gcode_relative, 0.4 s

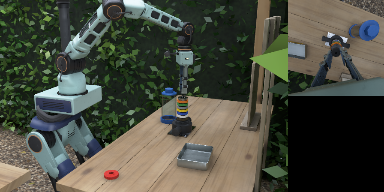R 536 185 981, -1 0 -100, -47 88 0, 30. Base. Camera 877 -1241 1344, -34 90 -26, 93 35 -1

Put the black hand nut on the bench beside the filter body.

G91 G1 X43.2 Y-41.0 Z6.8 A-0.4 B0.1 C-25.8 S0.0
